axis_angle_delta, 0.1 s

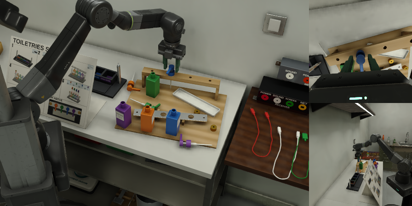R 315 -639 983, -1 -1 -100, -64 -77 1, 45. Base. Camera -1065 -189 2095, 71 -19 -67, -25 -97 1

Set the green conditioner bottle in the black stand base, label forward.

position: 0.0 0.2 3.2; rotation: -0.25 -0.25 -0.93 0.5
base: 0.0 0.0 0.0
